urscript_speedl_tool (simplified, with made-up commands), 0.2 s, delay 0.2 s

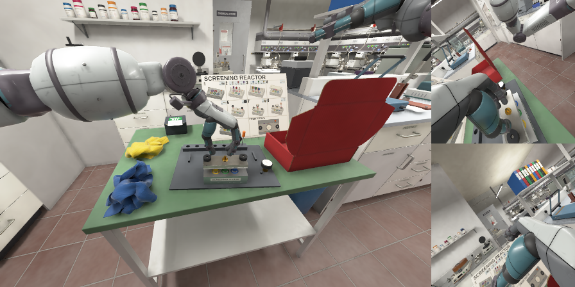R 266 -47 444, -71 26 66, 61 -24 75, 119, tips 21 -14 152, 30 130 154, 6 130 155. L 18 278 398, 0 100 -1, -99 0 -13, 36, tips 21 -30 153, 34 -86 154, 9 -86 154. Camera 405, 0 54 84, 100 0 0

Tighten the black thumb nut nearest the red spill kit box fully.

right: speedl(in_tool([0.000, 0.000, 0.000, 0.00, 0.00, 0.00]), a=5)
right: rq_move(0)
right: set_thumb([0.000, 0.000, 0.000])
right: set_index([0.000, 0.000, 0.000])
right: set_middle([0.000, 0.000, 0.000])
left: speedl(in_tool([0.010, -0.040, -0.001, 0.03, 0.01, -0.70]), a=5)
left: rq_move(177)
left: set_thumb([0.000, 0.000, 0.000])
left: set_index([0.000, 0.000, 0.000])
left: set_middle([0.000, 0.000, 0.000])
